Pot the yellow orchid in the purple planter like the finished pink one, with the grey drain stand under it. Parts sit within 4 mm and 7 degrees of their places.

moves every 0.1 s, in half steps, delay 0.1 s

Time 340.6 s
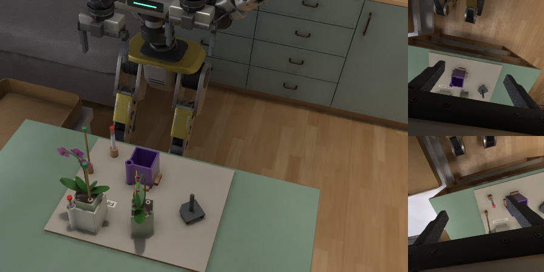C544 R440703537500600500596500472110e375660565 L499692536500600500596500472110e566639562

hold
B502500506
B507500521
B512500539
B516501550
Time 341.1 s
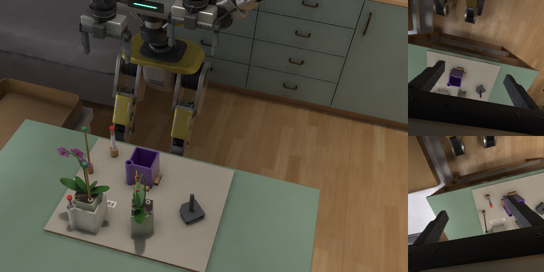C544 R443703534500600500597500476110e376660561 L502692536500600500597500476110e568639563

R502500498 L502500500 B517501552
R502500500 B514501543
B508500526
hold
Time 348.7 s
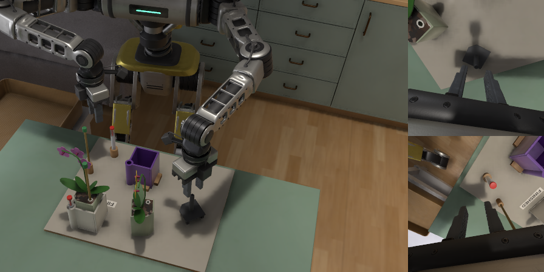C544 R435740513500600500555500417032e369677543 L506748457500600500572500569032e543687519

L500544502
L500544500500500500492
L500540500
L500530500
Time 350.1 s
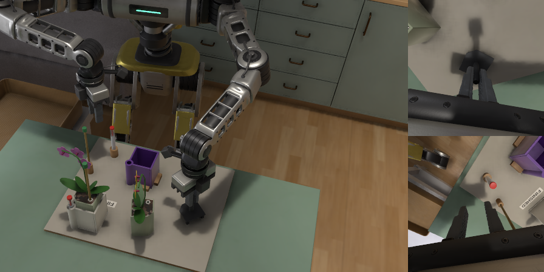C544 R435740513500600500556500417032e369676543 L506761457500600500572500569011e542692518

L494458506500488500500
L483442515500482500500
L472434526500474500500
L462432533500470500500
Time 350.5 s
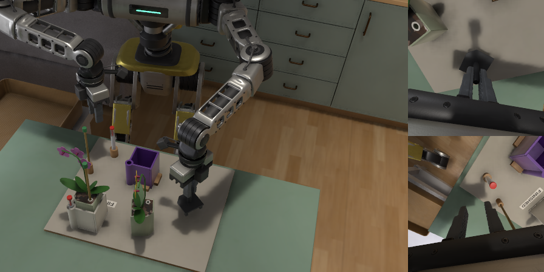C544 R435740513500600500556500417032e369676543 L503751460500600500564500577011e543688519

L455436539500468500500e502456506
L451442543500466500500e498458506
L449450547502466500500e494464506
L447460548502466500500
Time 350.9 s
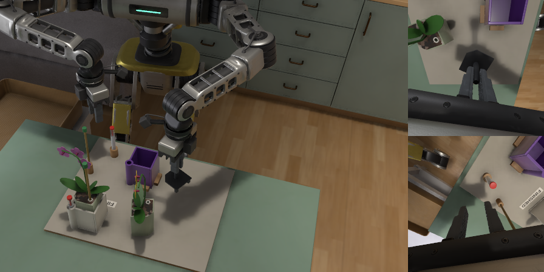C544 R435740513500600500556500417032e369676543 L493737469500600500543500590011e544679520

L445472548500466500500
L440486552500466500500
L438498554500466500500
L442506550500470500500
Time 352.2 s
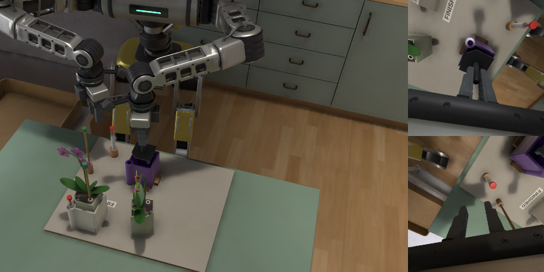C544 R435740513500600500556500417032e369676543 L470737489500600500501500600011e535674519

L502518500
L500522500
L500524500
L500526500
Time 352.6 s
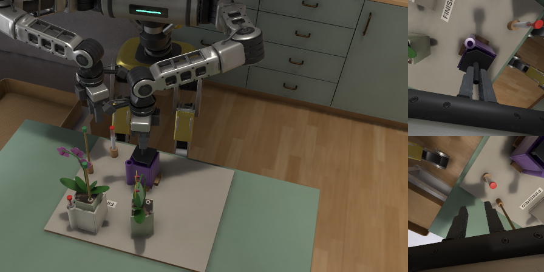C544 R435740513500600500556500417032e369676543 L471741489500600500501500600011e535676519

L500532500
L500538500
L500542500
L500542500
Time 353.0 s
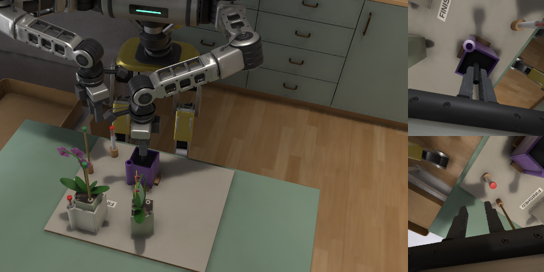C544 R435740513500600500556500417032e369676543 L471748489500600501501499600011e535679518

L500542500
L500540500
L500530498
L500518500
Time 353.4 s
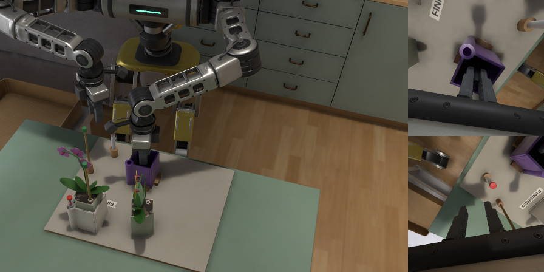C544 R435740513500600500556500417032e369676543 L471757489500600500501500600011e534684517

L500508500
hold
hold
L500502500500500500511
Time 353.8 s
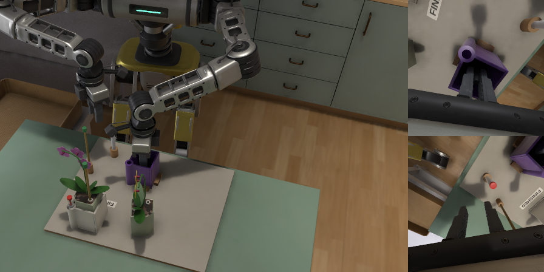C544 R435740514500600500556500417032e369676543 L471759489500600500501500600011e534685517

hold
L500498500
L500476500e500480502
R502500500 L502452498500500500508
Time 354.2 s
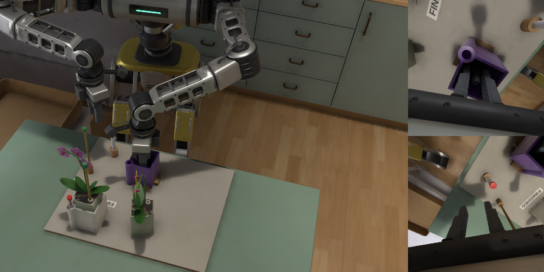C544 R435740513500600500556500417032e369676543 L471759489500600500501500600022e534684517

R514500495 L509434489
R529500488 L520428471500500500516
R539500485 L540446445
R541500483 L555468426500500500516
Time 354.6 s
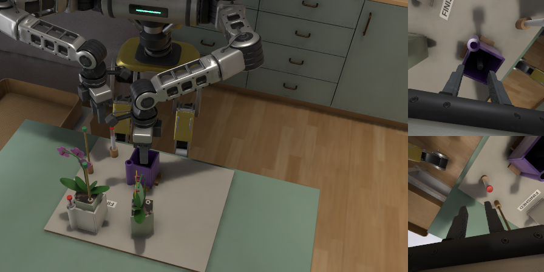C544 R439740512500600500556500417032e374676539 L474745484500600500501500600046e537678518

R537500485 L562482416
R529500488 L562488416500500500512
R514500495 L555492424
R504500498 L549494433500500500506
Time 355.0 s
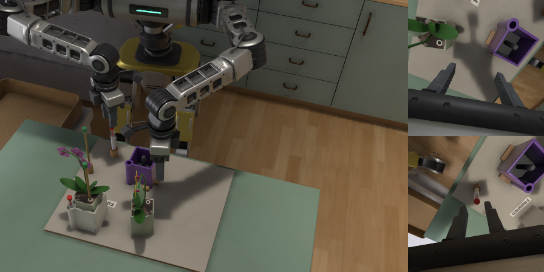C544 R446740509500600500556500417032e380677536 L487741466500600500500500600074e536680518

L538496446
L527498462
L513498481
hold
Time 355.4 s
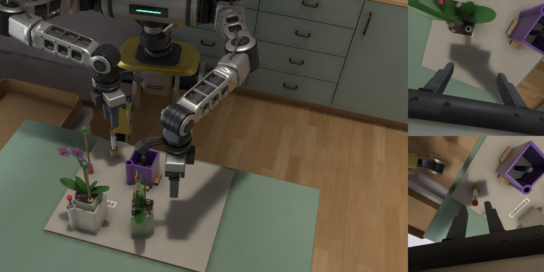C544 R446740509500600500556500417032e380677536 L494740456499600501501499600080e533682517

hold
hold
R500514502
R500528502500500500495
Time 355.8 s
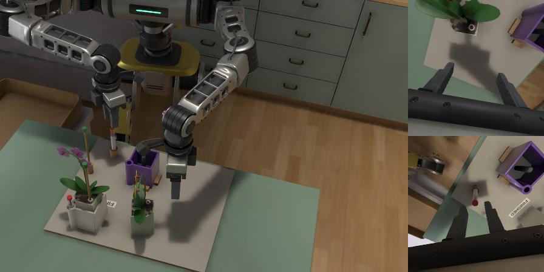C544 R446740509500600500556500417032e380677536 L495740456500600500501500600080e532682517

R498538502
R500540500500500500496
R500536500
R500526500
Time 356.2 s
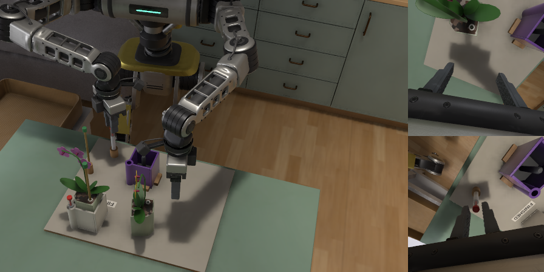C544 R446748509500600500556500417023e380681535 L495740456500600500500500600080e532682517

R500514500
hold
R500500500
R500500500500500500495
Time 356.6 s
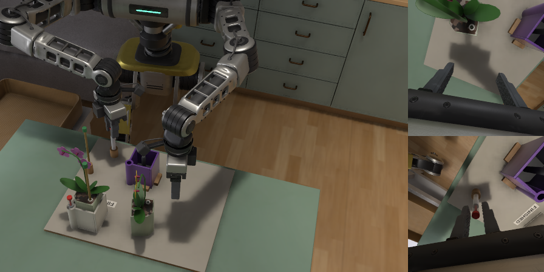C544 R446751509500600500556500417023e380682535 L495740456500600500500500600080e532682517

hold
R500500500500500500495
hold
R500500500500500500496
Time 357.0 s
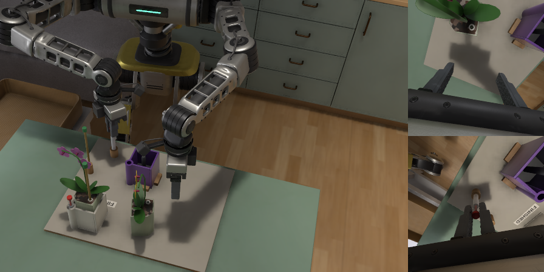C544 R446751509500600500556500417014e380682535 L495740456500600500500500600080e532682517

hold
R500500500500500500497
hold
R500500500500500500497
R500500500500500500497
R500500500500500500497
R500500500500500500497
R500500500500500500497
R500496500500500500497
R500480500500500500497e498482504
R500460500500500500497
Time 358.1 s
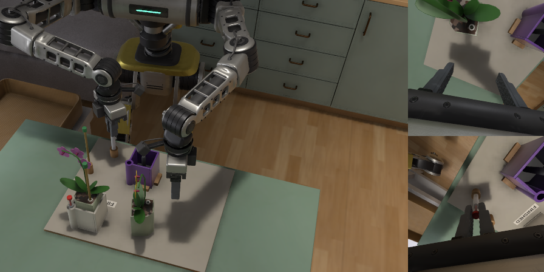C544 R446749509500600500556500417012e380681535 L495740456500600500500500600080e532682517

R502440494500500500497
R509428483500500500497
R523434459
R536446440
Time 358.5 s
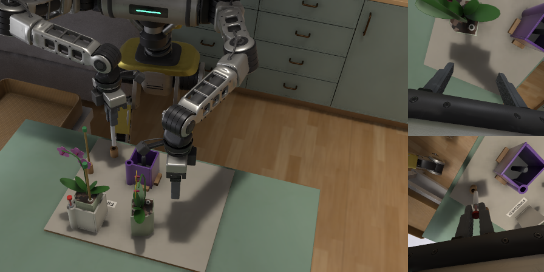C544 R448735505500600500556500417012e383675535 L495740456500600500500500600080e532682517

R543458429
R543466427
R539476433
R532484442
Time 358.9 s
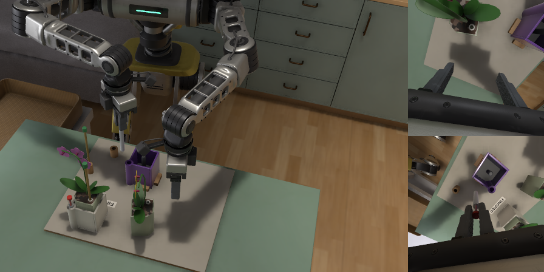C544 R458727489500600501556501417012e398673530 L495740456500600500500500600080e532682517

R523498459
R514510475
R507510488 L500500500
hold
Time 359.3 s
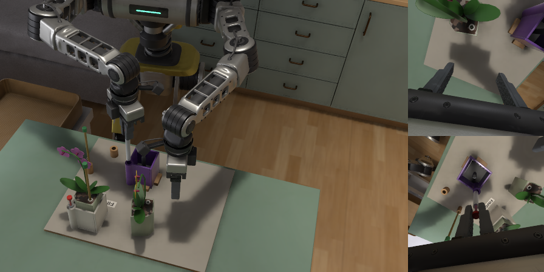C544 R461728483500600500556500417012e406675529 L495740456500600500501500600080e532682517

hold
hold
R500504498
R500508498
R500514500
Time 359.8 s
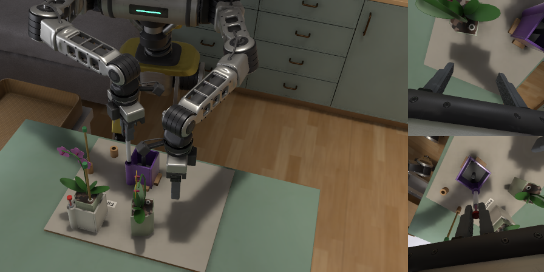C544 R461728483500600500556500417012e406675529 L495740456500600500500500600080e532682517

R500520500
R500534500
R500546500
R500552500
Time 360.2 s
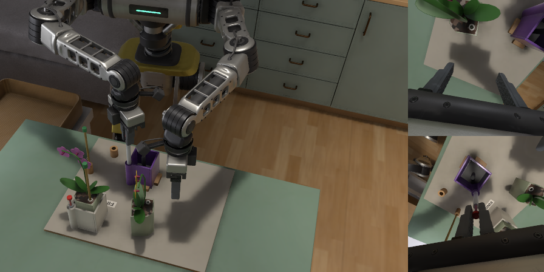C544 R461734483500600500556500417012e405679528 L495740456500600500500500600080e532682517

R500552500
R500552500
R500548500
R500536500
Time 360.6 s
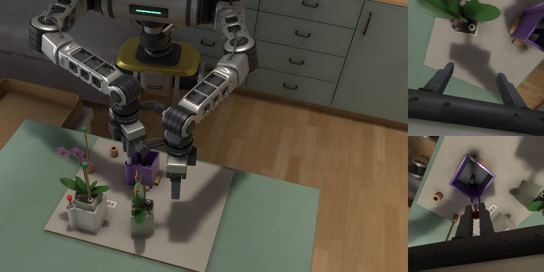C544 R461746483500600500556500417012e405684527 L495740456500600500500500600080e532682517

R500520500
R500508500
hold
hold
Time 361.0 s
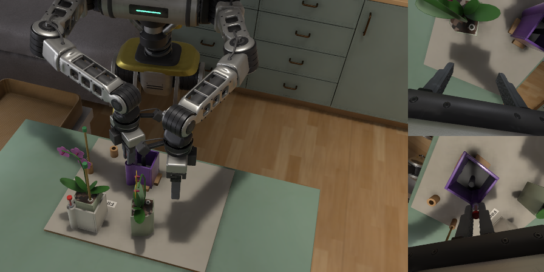C544 R461750483500600500556500417012e405686527 L495740456500600500500500600080e532682517

R500502500500500500514
hold
R500500500
hold
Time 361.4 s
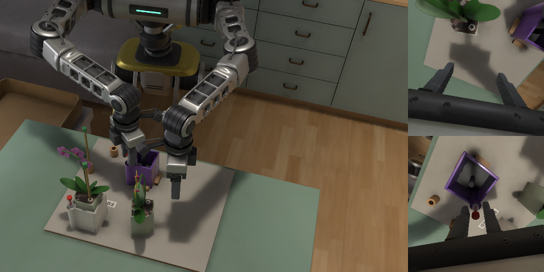C544 R461750483500600500556500417026e405686527 L495740456500600500500500600080e532682517

R500488500
R500468500500504500500
R498446500500508500500
R496426502500512500500e495454508
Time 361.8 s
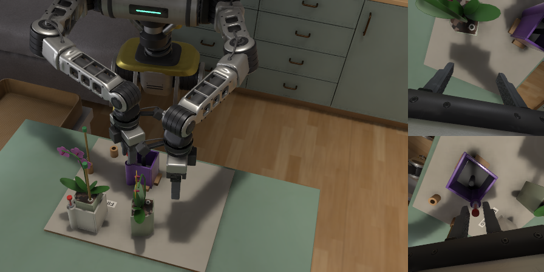C544 R461745483500600500554500416026e405682528 L495740456500600500500500600080e532682517

R486414505500524500500
R469410510500544500500
R453424513500560500503 L494494502496488504500
R443448516500568500500 L482484505487468509500
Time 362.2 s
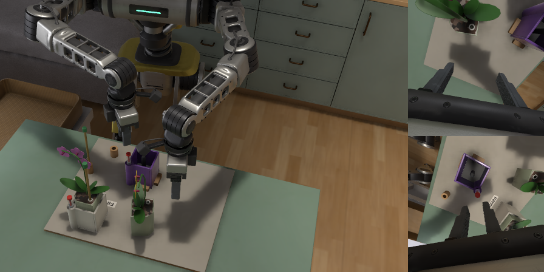C544 R458729484500600500537500407026e402674530 L495740456500600500500500600080e532682517

R438470520500572500500 L473480510479452517500
R436486520500574500500 L467486514474442522500
R436496520502574500500 L465492514472436524500e549474517
R434500520502574500500 L463494513474436524500
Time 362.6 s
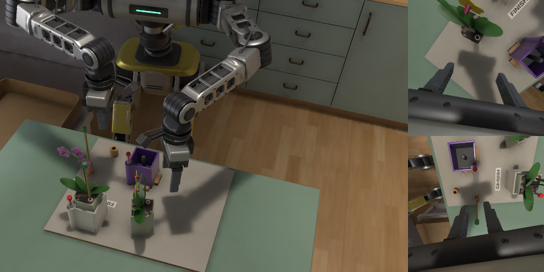C544 R443721489500600499477499403029e386668536 L489737458490598481462514591080e545677521

R435504518500572500500 L465496514474436524500
R439506518500572500500e450490531 L467498514474436524500
R449512514502562500500 L467498514474436524500
R465518512502544500500 L469498514474434526500
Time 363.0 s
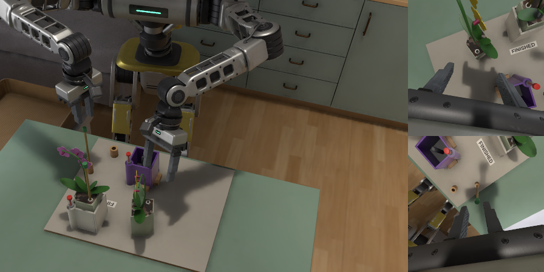C544 R430721492500600499434500425029e377666541 L482736460487590459426519564080e548673523

R479516507500526500500 L471500510472434526500
R492508501 L473502508472436526500
L476506502476442524500
L484512493481454521500
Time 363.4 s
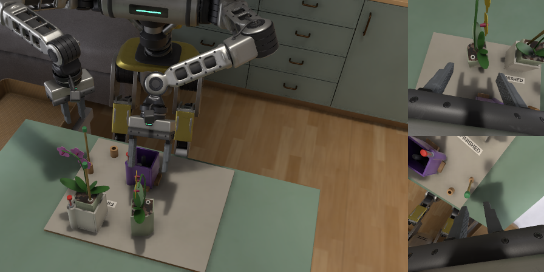C544 R425724494501600500419500442029e373667544 L475736463498576435401509513080e539672520

L491512489485470515500
L496508494493486508500
hold
hold
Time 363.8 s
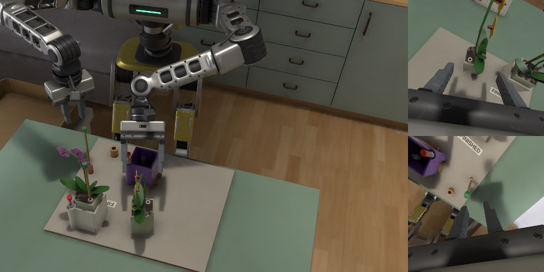C544 R425724494500600500419500441029e373667543 L473738461504570429400500494080e536675519

hold
L501516484
L502534468500500500497
L503546458
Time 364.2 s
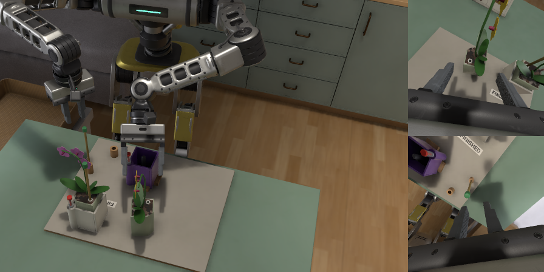C544 R425724494500600500419500441029e373667543 L473741458504571429400500494080e535678518

L503548452
L503548450500500500497
L503546452e478532494
L503540460500500500497e480526497
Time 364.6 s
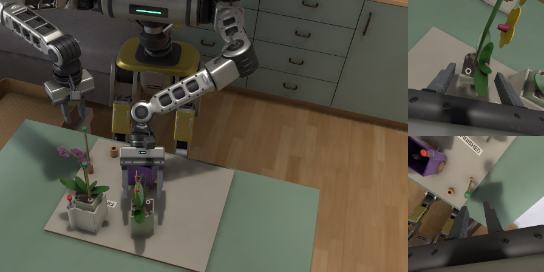C544 R425724494500600500419500441029e373667543 L474752447505571430400500493074e531685517

L502530470e482522497
L501516484
hold
L500500500
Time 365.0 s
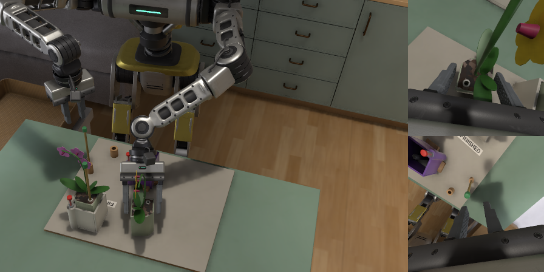C544 R425724494500600500419500441029e373667543 L474756443505571430400500493071e528688516

L500500500500500500497
L500500500500500500497
L500500500500500500497
hold
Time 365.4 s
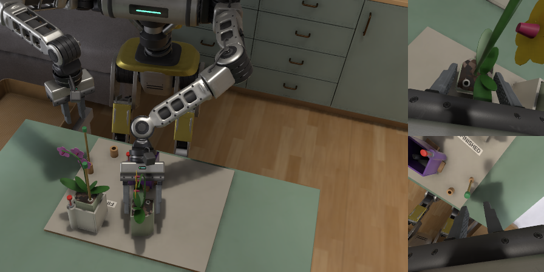C544 R425724494500600500419500441029e373667543 L474756443505571430400500493065e528689516

L500500500500500500497
hold
L500500500500500500497
hold
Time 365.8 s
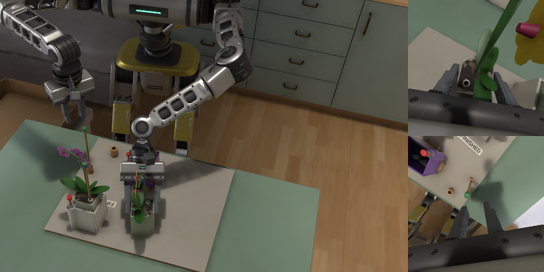C544 R425724494500600500419500441029e373667543 L474756443505571430400500493059e528689516

L500500500500500500497
hold
L500500500500500500497
hold
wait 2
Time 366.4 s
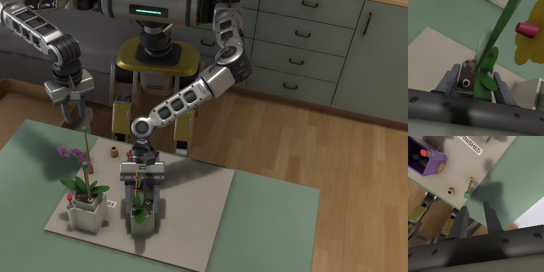C544 R425724494500600500419500441029e373667543 L474756443505571430400500493058e528689516

L498476502500510500500
L498448502500524500500
L503422508500540502500
L509412517500552500500
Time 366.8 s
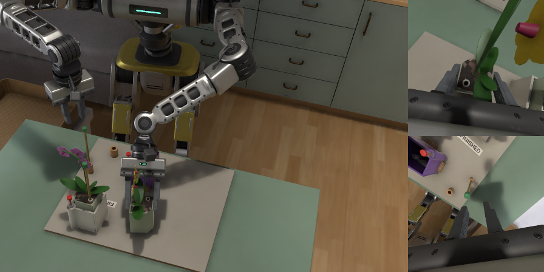C544 R425724494500600500419500441029e373667543 L474749444496571430400500506058e536682518

L522420530500562500500e596448535
L533440542500566500500e597450545
L539460551500564500500e589468546
L535478551500558500500
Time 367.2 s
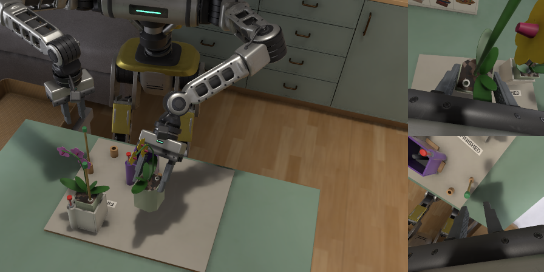C544 R425724494500600500419500441029e373667543 L479733451465571439413500550058e557673527

L533492550502554500500
L524494556502556500500e564544533
L510494563500560500500e556566528
L495496568500566500500
